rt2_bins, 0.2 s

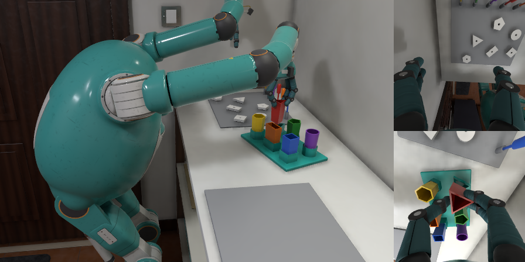R 559 21 981, 1 0 -100, 95 30 1, 24, tips 0 -23 145, 12 16 147, -12 21 146. L 475 417 1109, 0 0 -100, 0 -100 0, 126, tips 0 75 145, 12 -74 147, -12 -74 147. Base. Camera 113 -1094 1434, 13 89 -44, 99 -14 1

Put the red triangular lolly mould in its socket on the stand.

0 131 129 120 130 126 128 238 128 128 128 128 128 128 128 128 128 128 128 128 128 128 128 0 128 128 128 128 128 128 128 128 128 128 128 128
